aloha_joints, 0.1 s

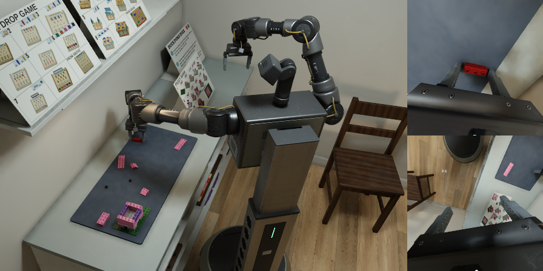R joints 155 -14 -132 84 -26 67 -155, 453 61 1298, 0 0 -100, 0 100 0, 110. L joints 70 54 -88 56 -72 -2 72, 524 568 827, 0 0 -100, 34 94 0, 62. Torso joints 787. Base. Camera -1102 649 2266, 73 -21 -66, -22 -97 6
[1.218, 0.941, -1.534, 0.978, -1.249, -0.031, 1.249, 0.56, 2.699, -0.245, -2.311, 1.461, -0.447, 1.170, -2.711, 1.00, 0.787, 0.000, 0.000, 0.000]

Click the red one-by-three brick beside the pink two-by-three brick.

[1.219, 0.940, -1.534, 0.975, -1.250, -0.030, 1.247, 0.20, 2.699, -0.246, -2.311, 1.460, -0.447, 1.171, -2.711, 1.00, 0.787, 0.000, 0.000, 0.000]
